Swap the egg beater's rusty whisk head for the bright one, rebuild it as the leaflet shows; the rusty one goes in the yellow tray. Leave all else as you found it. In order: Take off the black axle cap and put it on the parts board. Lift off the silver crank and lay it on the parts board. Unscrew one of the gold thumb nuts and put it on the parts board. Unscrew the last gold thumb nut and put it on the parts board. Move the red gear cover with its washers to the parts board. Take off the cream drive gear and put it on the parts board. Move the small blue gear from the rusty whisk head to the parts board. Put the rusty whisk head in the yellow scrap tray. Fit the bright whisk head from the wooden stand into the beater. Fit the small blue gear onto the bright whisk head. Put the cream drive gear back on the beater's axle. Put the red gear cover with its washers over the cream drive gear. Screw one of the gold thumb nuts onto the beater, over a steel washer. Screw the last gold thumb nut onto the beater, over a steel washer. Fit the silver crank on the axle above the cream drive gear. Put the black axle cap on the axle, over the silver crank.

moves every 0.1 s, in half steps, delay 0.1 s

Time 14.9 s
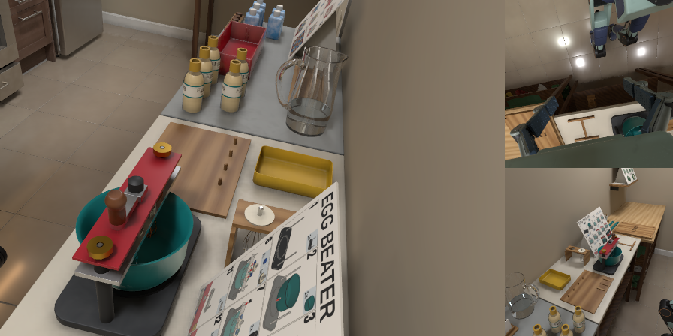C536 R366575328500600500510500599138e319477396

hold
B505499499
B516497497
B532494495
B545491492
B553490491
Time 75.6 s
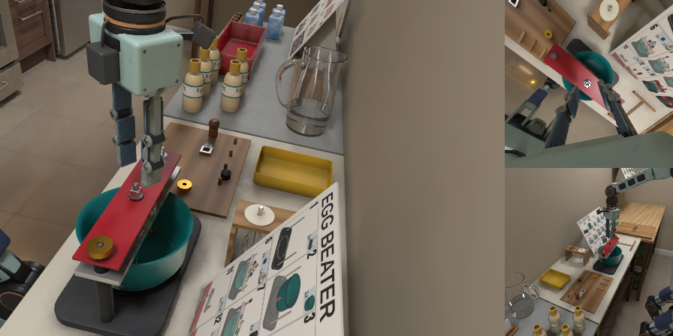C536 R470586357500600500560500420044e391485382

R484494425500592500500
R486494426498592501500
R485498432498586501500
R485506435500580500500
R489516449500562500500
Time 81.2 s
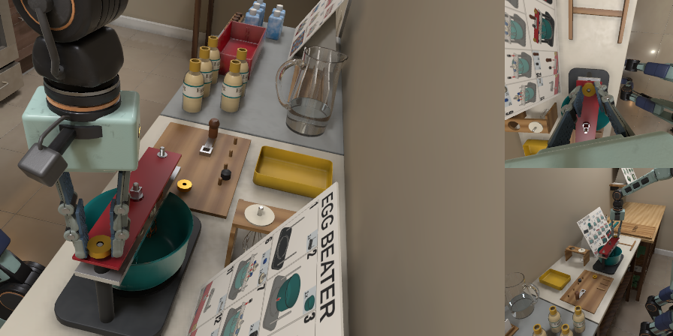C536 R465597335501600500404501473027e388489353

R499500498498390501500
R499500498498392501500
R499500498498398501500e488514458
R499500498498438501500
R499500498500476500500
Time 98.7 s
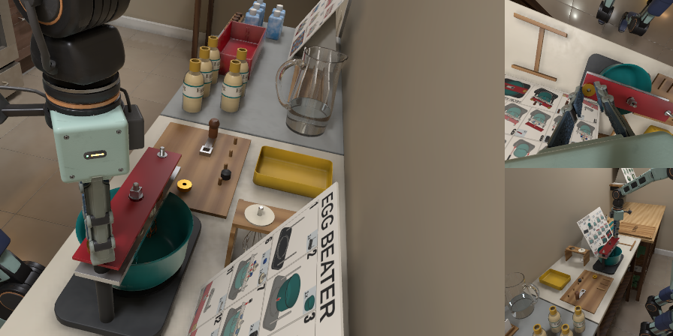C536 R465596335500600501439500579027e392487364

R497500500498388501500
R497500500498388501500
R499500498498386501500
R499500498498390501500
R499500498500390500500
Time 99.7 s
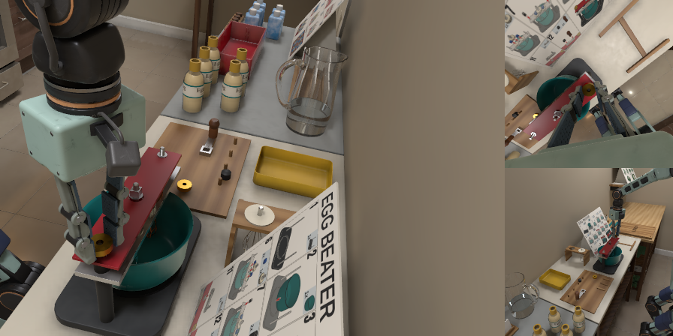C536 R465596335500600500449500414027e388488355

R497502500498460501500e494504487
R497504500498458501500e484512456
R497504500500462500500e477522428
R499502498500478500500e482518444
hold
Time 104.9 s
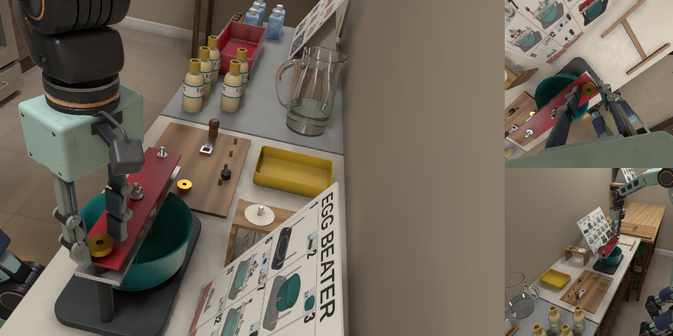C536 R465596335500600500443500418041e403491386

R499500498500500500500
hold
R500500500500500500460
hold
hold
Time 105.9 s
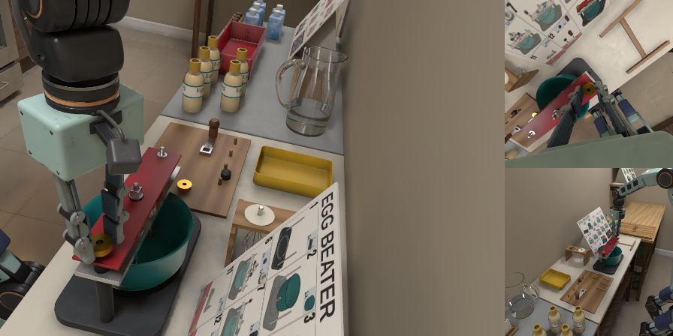C536 R465596335500600500443500418029e403491386

R501500502500398500500
R501500502498388501500
R501500502498390501500
R501500502500388500500
R501500502500388500500
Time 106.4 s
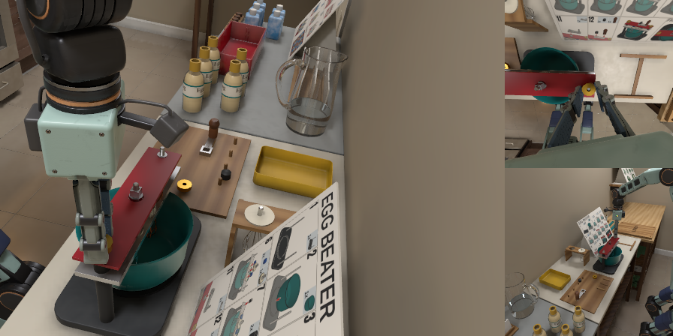C536 R465596335499600500524500403029e400490381

R501500502500388500500
R501500502500388500500
R500500503500388500500
R500500503500386500500
R500500503500388500500
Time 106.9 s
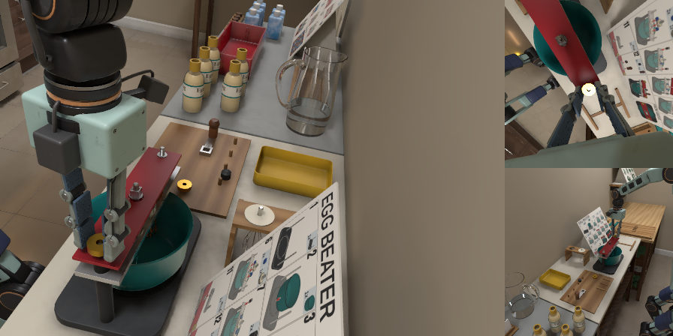C536 R465596334500600499598500482029e397488375

R498500501501388502500
R498502501501390502500
R498502501501388502500
R498502501501388502500
R498502501500388503500
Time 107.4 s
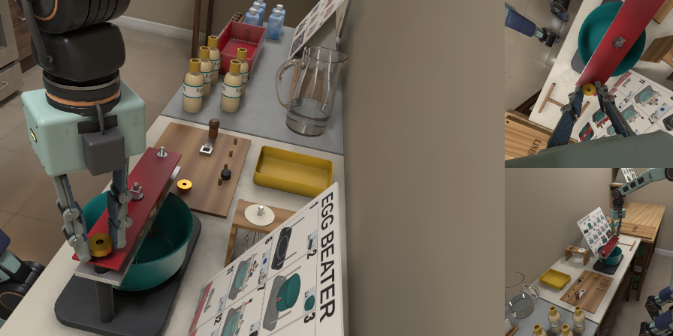C536 R466596335501600500564500577029e394487370

R498502501498390501500
R497502500498388501500
R497502500498386501500
R497502500498388501500
R497502500498388501500
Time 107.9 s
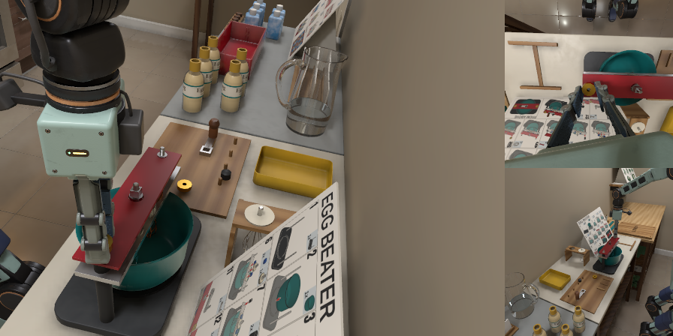C536 R466596335501600500476500597029e392487366

R497502500498388501500
R497502500498388501500
R499502498498390501500
R499502498498390501500
R499502498500388500500
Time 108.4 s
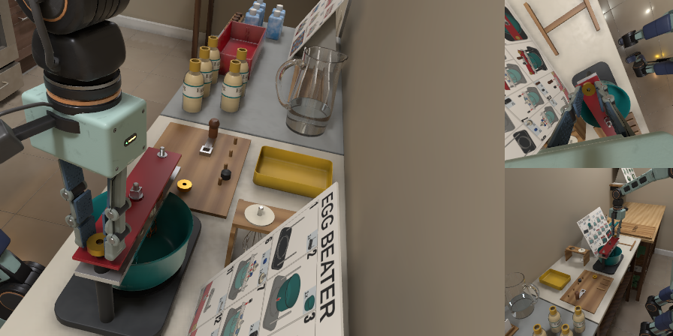C536 R465596335500600500402500518029e390487361

R499502498500386500500
R499502498498390501500
R499502498498390501500
R499502498500402500500
R499502498500434500500
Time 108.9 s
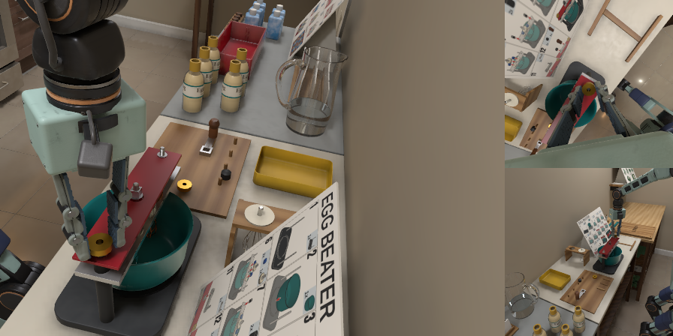C536 R465595335500600500428500431029e389488357

R499502498500454500500
R500502500500458503500e497506481
R499504498500460503500e488514451
R499504498501462502500e477524425
R499500498502478499500e479520440
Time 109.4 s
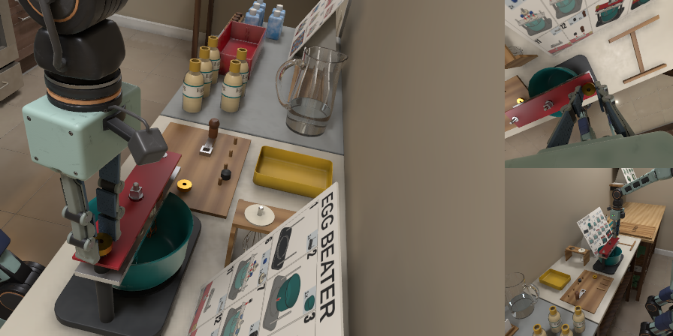C536 R465595335500600499470499405029e387489351

R499498498
R500496500500500500500
hold
hold
hold
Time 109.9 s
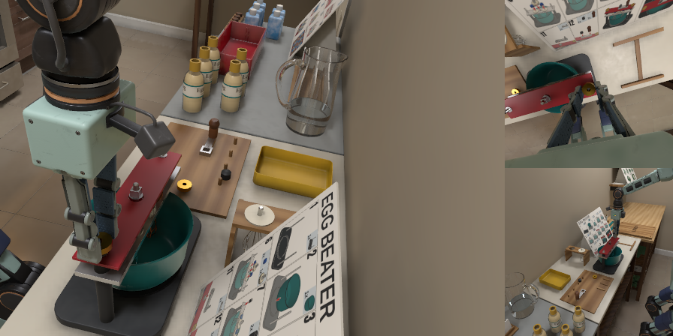C536 R465595335500600500480500402029e384492343

R500486500e493502488
R500470503500502500500e489502486
R504462520500508500500e493496504
R510462544500518500500
R516476573500530500500
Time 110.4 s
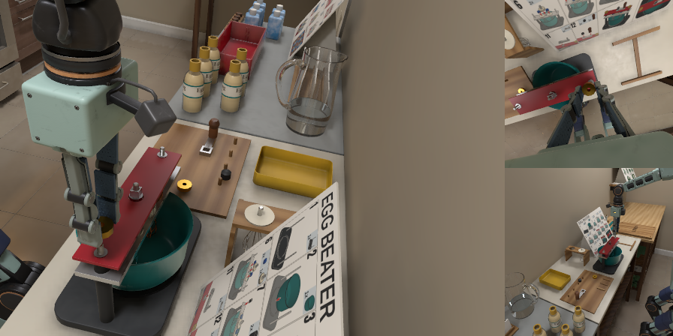C536 R466588339500600500474500404029e382491344

R521492594500538500500
R524502605500542500500
R524502610500546500500
R522502609502546499500
R524502610502546499500
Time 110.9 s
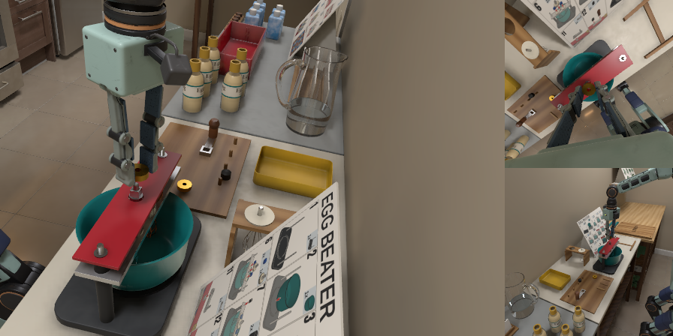C536 R471587364500600499442499419029e387489353

R523504606502544499500
R524508607502544499500
R523514606502546499500
R523522603500546500500
R521538597500548500500
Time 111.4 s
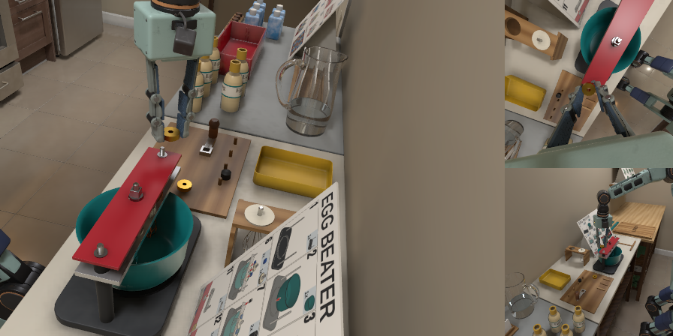C536 R477590393500600500413500450029e397490364

R521556591502550499500
R517572577500548497500
R514582567500546497500
R513590562502546499500
R513592557502544499500
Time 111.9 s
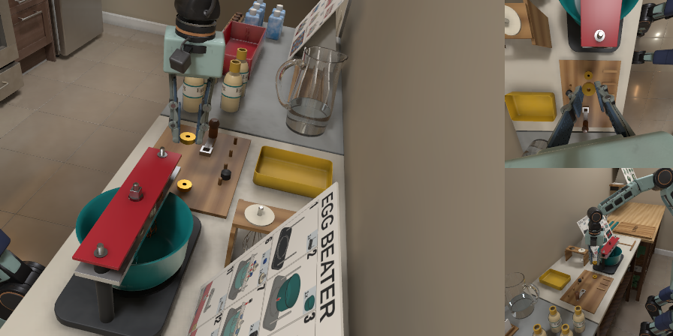C536 R482608415500600499400500492029e411498375

R510592544500534497500
R507590530500524497500
R504570515502512499500
R503546503
R500528500
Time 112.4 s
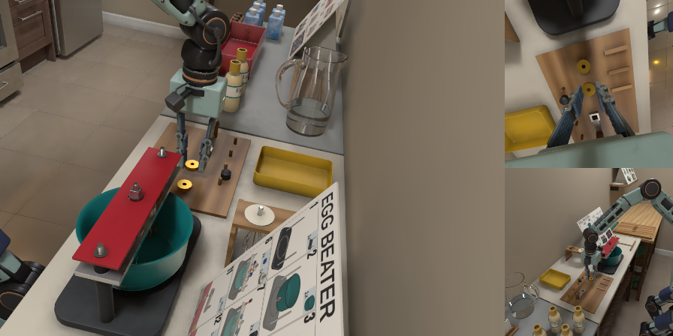C536 R484631424500600500401500516029e424510384

R500520500
R500510500
hold
hold
R500502500500500500515
hold
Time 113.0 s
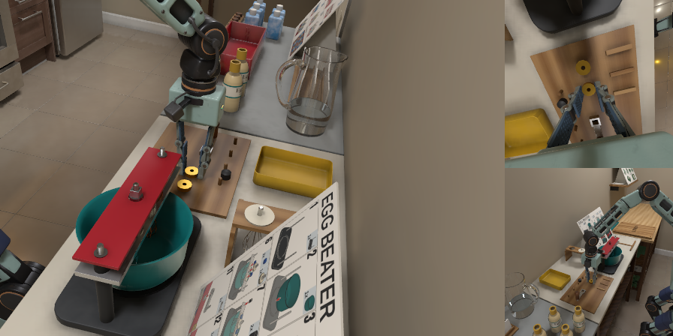C536 R484633424500600500401500516029e425511384

hold
hold
hold
hold
R500492500
R500478500
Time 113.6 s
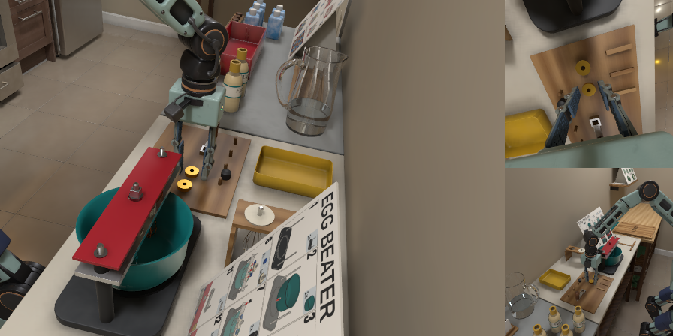C536 R484633424500600500401500516044e425511384

R500454500
R500428500
R499406498
R498398501
R500396500
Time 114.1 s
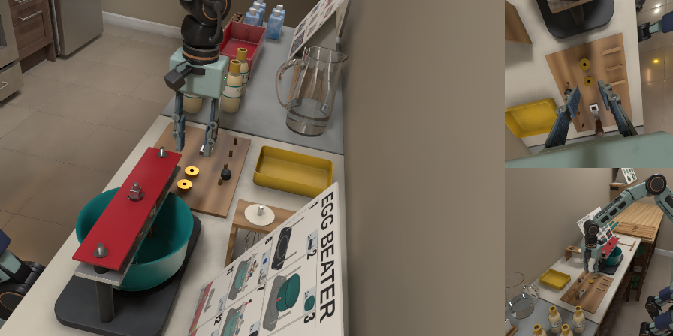C536 R483613424501600500401501516044e417502382

R499396498
R496404485500500500530
R491424464
R485448435500500503500
R480472410
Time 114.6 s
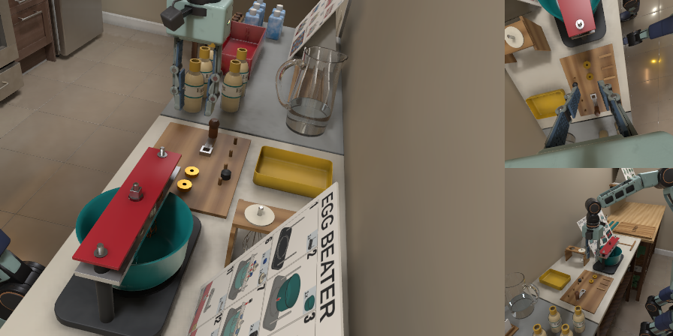C536 R482590416501600500401501516044e406493379

R477486397
R476490395
R476490395
R477492397
R477490394
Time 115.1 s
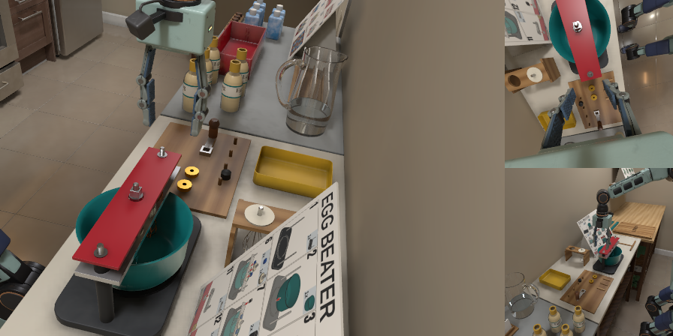C536 R476587388500600500401500516074e394487370

R476490395
R478494401
R480502410
R484512430
R491520461
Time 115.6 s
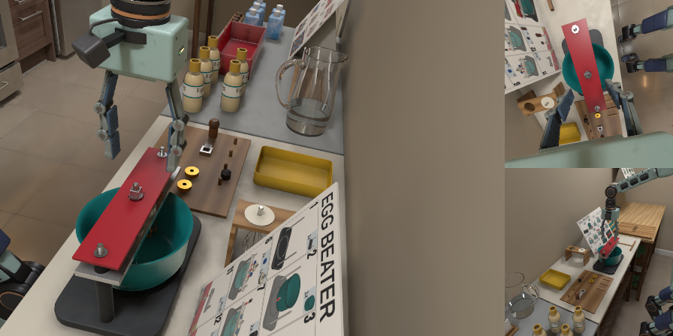C536 R471586365500600500401500516074e388485366

R497520487
R499512496
hold
hold
hold
R501510502
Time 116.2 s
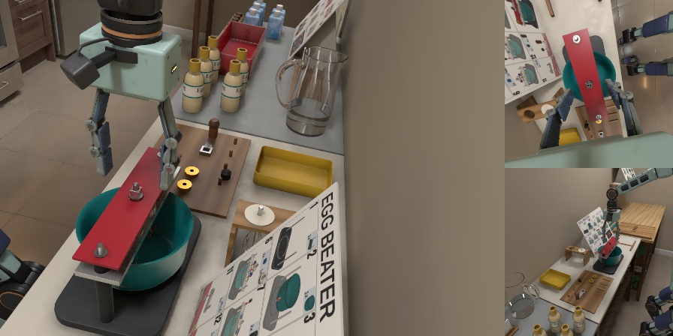C536 R470589361500600500401500516074e388486364

R500524503
R500540503
R501546504500500500491
R501540504
R500528503
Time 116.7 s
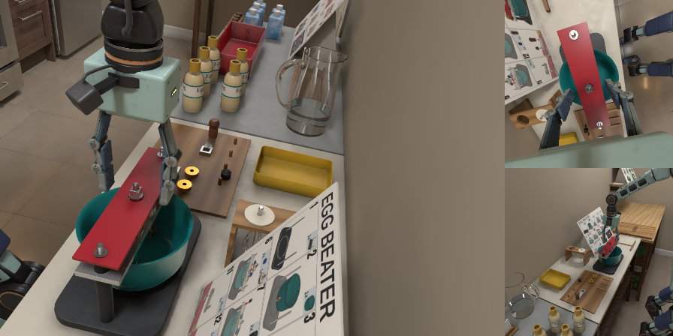C536 R470598362500600500401500516072e391487363

R497514500
hold
hold
R500500500500500500496
hold
R501500502500500500493
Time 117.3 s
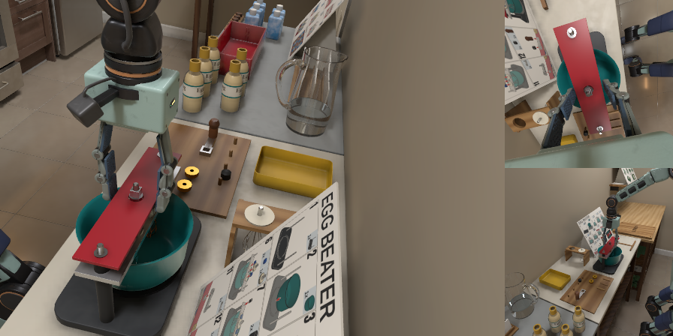C536 R470601362500600500401500516063e393488362

hold
R500500500
R500500500500500500497
hold
R500500500500500500490
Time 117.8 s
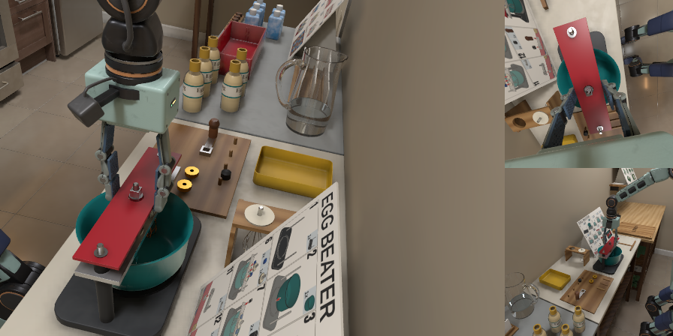C536 R470601362500600500401500516058e393488362

R500500500500500500490
R500500500500500500490
hold
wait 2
R500492500
R500484500
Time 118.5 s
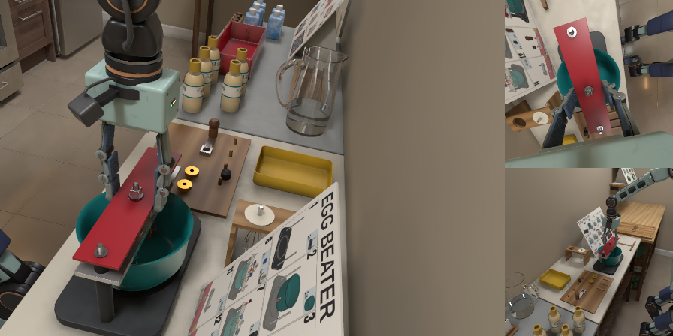C536 R470601362500600500401500516057e393488362

R500470500
R500460500
R499452506
R499454514
R499464530
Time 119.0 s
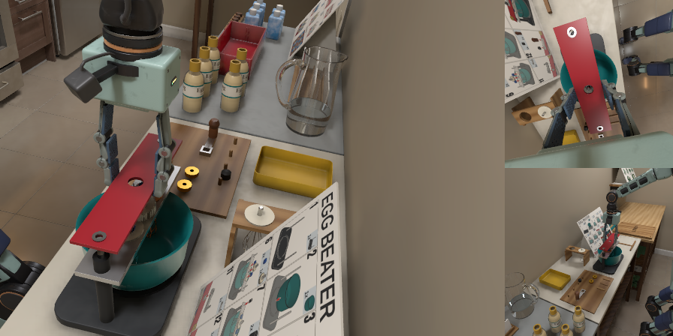C536 R470591363500600500401500516057e388486365

R497480544
R498494554
R496500561
R497502562
R497502562
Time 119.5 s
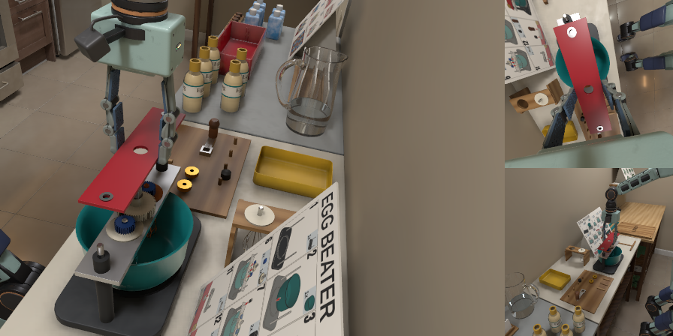C536 R469588376500600500401500516057e388484370

R497504562
R495504563
R497502562502500499500
R497502562
R497502562
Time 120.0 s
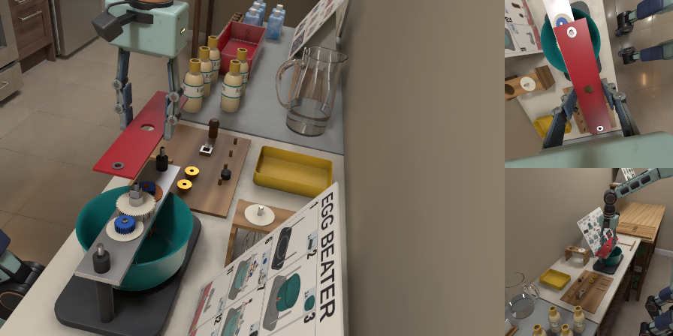C536 R468588393500600500401500516057e389484374

R495502563
R497502562e515506508
R497502562
R499502561
R495502563
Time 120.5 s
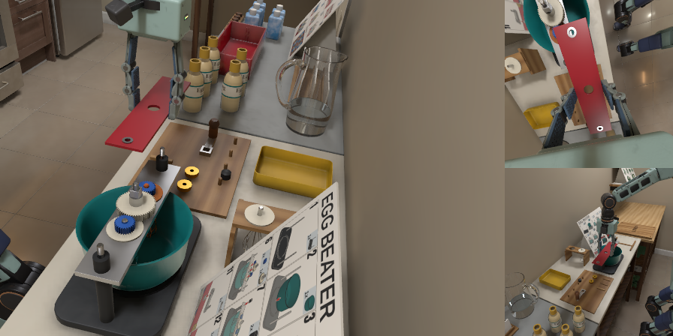C536 R467589410500600500401500516057e393486377

R496506561
R497512559
R498524554
R497540547
R498558533
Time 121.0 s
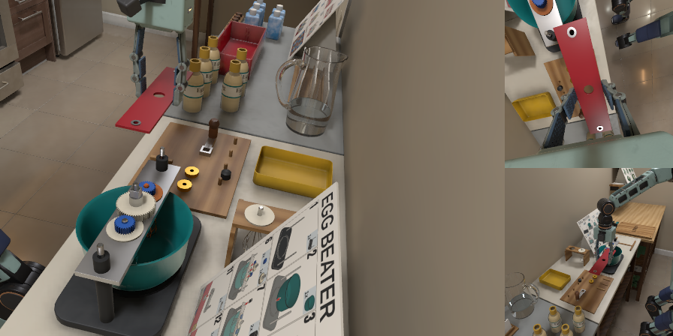C536 R466593426500600500401500516057e399489382

R500574518
R499582508
R498588501
R500586500
R502584499
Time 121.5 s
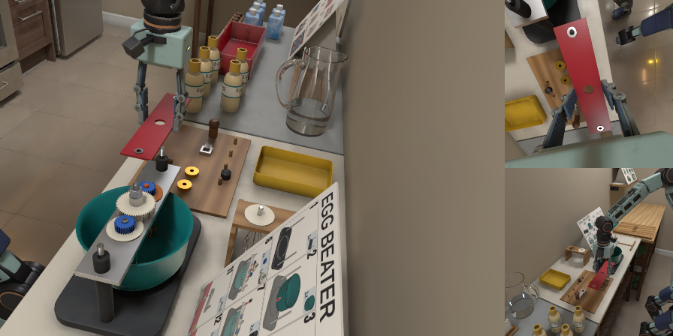C536 R465615429500600500401500516057e409496384

R502570499
R500558500
R500544500
R500532500
R500520500
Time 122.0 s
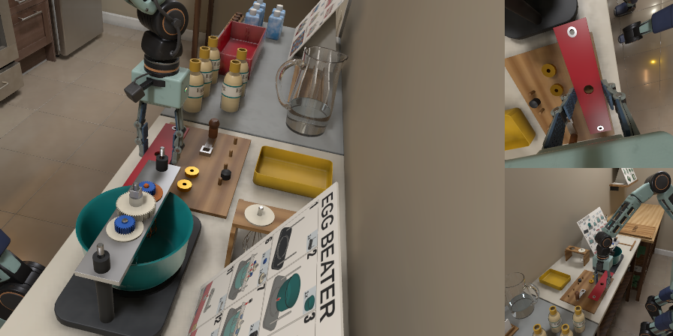C536 R465631429500600500401500516057e417502387

R500514500
hold
R499502498
hold
hold
R500502500500500500516
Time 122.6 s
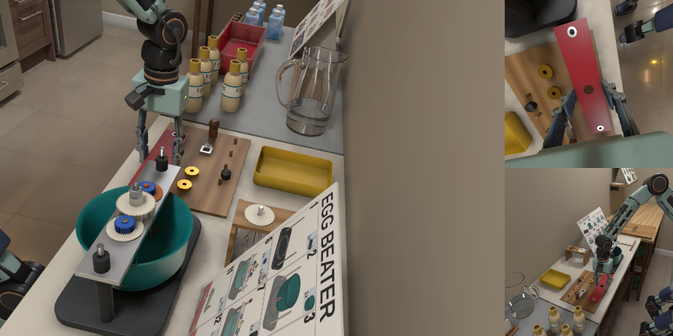C536 R465634429500600500401500516057e417503387

hold
R500502500
hold
R500492500
R500478500
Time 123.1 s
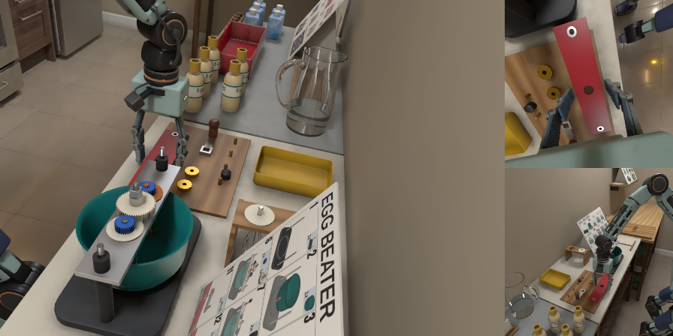C536 R465634429500600500401500516073e417503387

R501454494500500500460
R501428486500500500460
R501410473500500500460
R501402460500500500466
R501404455
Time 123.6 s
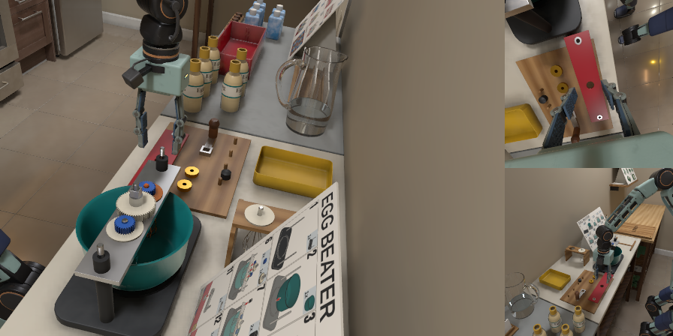C536 R466617425501600500401501516045e406493382

R503404451
R503410441
R503422428
R505438415
R506456404
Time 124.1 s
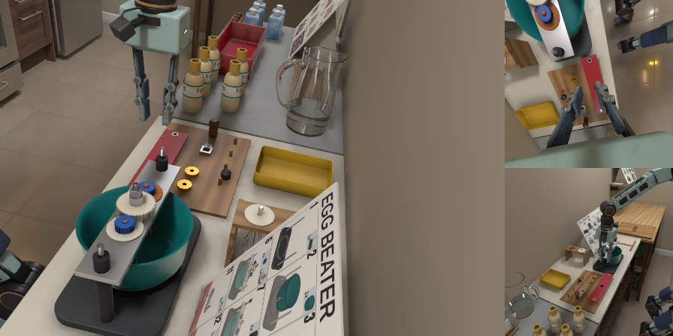C536 R467593409501600500401501515030e392485376

R505474397
R506482391
R506486391
R506488391498502501500
R505492397e498504466
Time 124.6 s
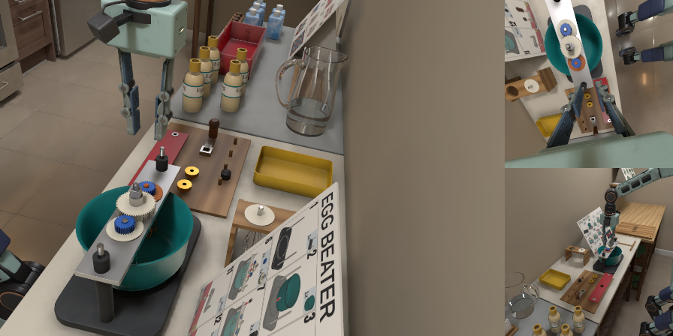C536 R468587384501600501401501515030e387484371

R506498407
R504508427
R502520459
R501520486
R500512497
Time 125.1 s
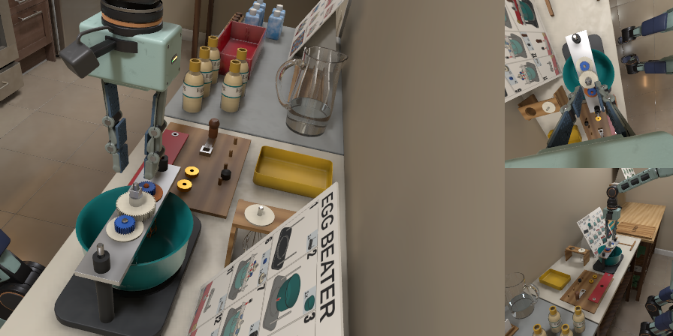C536 R470588362500600501401500516030e388486363

hold
hold
hold
R500506500
R501514502
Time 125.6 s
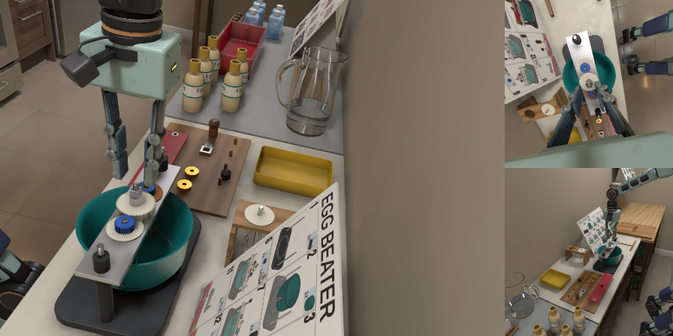C536 R470590362500600500401500516030e388486363

R501526502
R500532503
R498528501
R500518500
R500510500
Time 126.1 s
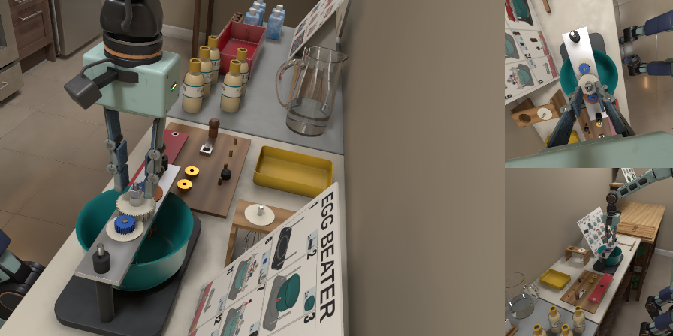C536 R470596362500600500401500516030e391487362

R500504500500498500500
hold
R500500500500500500470
hold
hold
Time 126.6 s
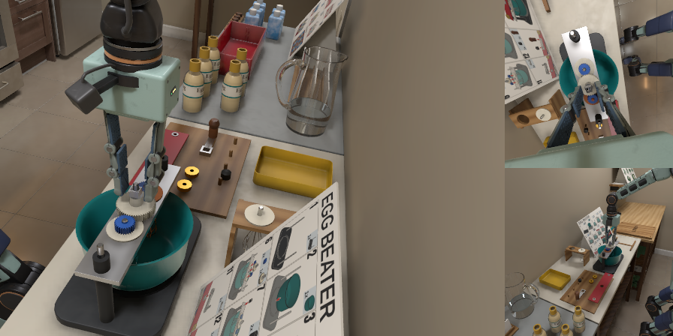C536 R470597362500600500401500516028e391487362

hold
hold
hold
hold
hold
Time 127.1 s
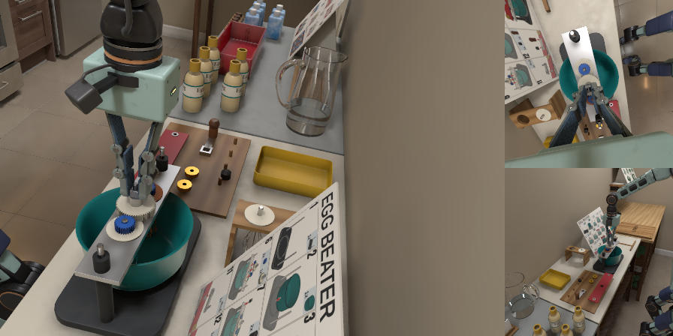C536 R470597362500600500401500516012e391487362

R500484500
R500464500
R500436500
R503420503
R510432518
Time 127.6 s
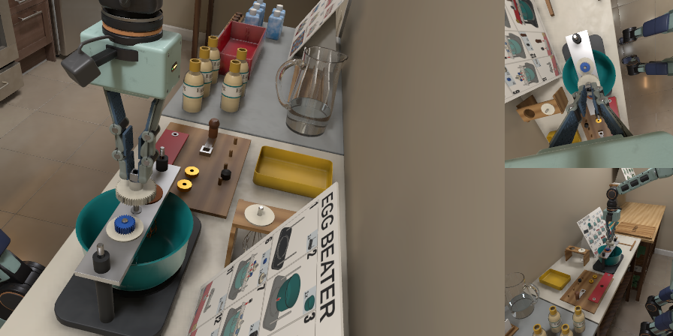C536 R470584362500600500401500516012e387485364

R521458537
R538484562
R550502583
R558512595
R559512596
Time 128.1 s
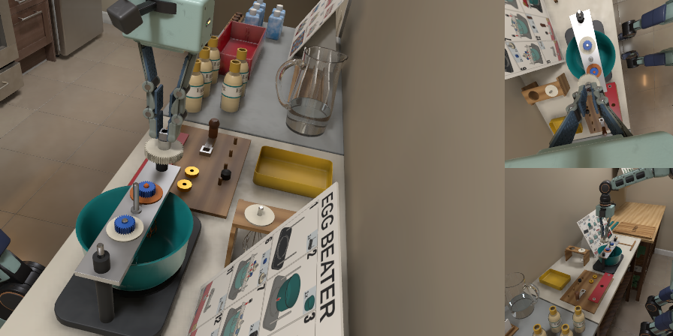C536 R479580377499600500401499516012e393487366

R559512594
R558514592
R552526584
R542542569
R526568541
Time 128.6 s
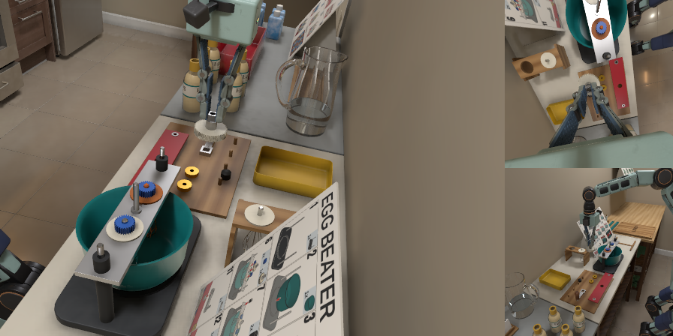C536 R494586403499600500401499516012e413499375

R511594517
R503608503
R502608499
R499608498
R499596498
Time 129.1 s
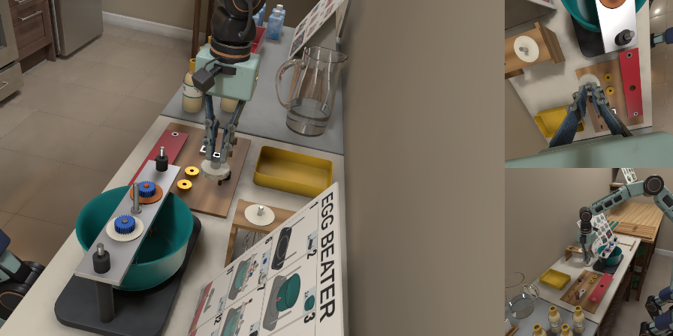C536 R496611406499600500401499516012e420506375

R500568500
R500546500
R500528497
R499520498
R500510500
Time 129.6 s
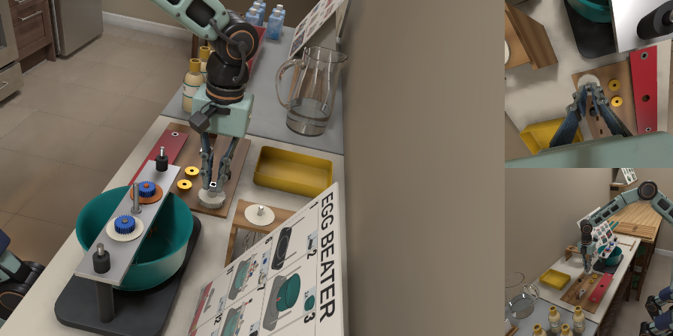C536 R496626405500600500401500516012e425512375

hold
R500500500
hold
hold
hold
R500500500500500500515
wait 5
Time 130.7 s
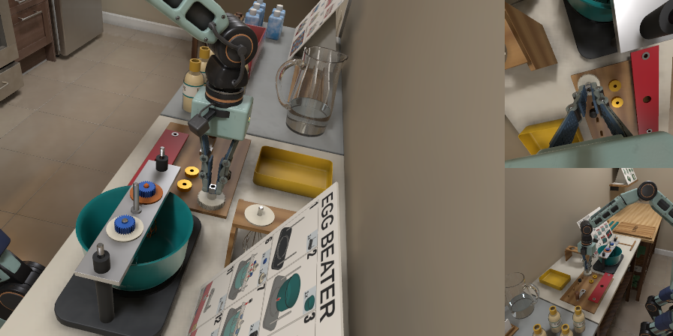C536 R496627405500600500401500516017e426513375

hold
hold
R500494500
R500482500
R500458500
